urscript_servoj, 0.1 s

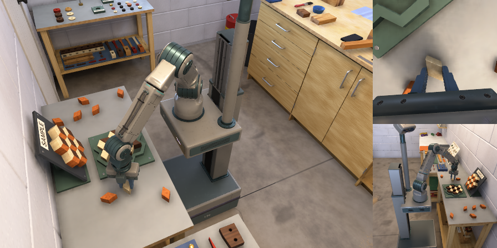R joints -57 35 -26 101 20 48 -39, 471 315 34, 1 0 -100, -87 49 -1, 30. Torso joints 480. Base. Camera 532 964 993, -31 -64 -71, -91 42 2
servoj([-0.9921, 0.6121, -0.4560, 1.7589, 0.3413, 0.8442, -0.6802])
rq_move(186)
set_torso([0.480])
set_base([0.000, 0.000, 0.0000])

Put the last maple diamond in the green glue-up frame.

servoj([-0.9935, 0.6053, -0.4586, 1.7578, 0.3375, 0.8517, -0.6783])
rq_move(205)
set_base([0.000, 0.000, 0.0004])
